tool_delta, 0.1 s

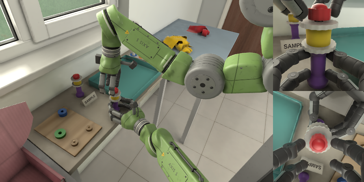R -77 431 520, -6 100 1, -16 0 -99, 36, tips 18 -26 147, 18 26 147, -18 25 147, -18 -25 147. L -56 513 513, -63 10 77, 77 0 63, 17, tips 18 16 146, 18 -17 145, -18 -19 146, -18 18 146. Base. Camera 548, 4 65 76, 100 -6 0

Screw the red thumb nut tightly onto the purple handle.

R502509500496500442500t500500500i500500500m500501500r500500500 L500500500500500500485t501468481i499545468m499546470r499457473 B500500500
